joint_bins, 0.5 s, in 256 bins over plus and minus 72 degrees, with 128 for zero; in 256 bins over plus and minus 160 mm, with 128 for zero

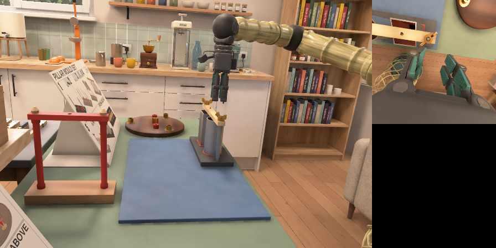R joints 110 48 79 105 104 91 -132, 721 -204 184, 0 0 -100, 14 -99 0, 47. Torso joints 531. Camera 692 850 378, 13 -95 -28, -99 -15 7

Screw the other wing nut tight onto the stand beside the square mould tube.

126 120 129 118 128 128 106 109 128
